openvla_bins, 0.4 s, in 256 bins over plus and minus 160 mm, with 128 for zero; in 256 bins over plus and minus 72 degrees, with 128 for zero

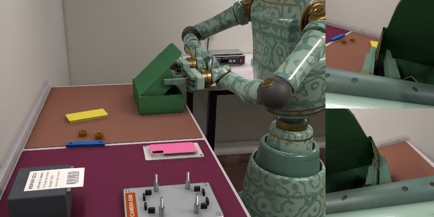R -24 -163 1475, -99 6 -14, -15 -32 93, 2. L 13 -96 1294, -98 8 -20, -21 -37 91, 18. Base. Camera 487, 0 -93 -36

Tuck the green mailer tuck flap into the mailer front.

128 127 128 128 128 128 3 162 116 127 137 129 125 42 128 128 128
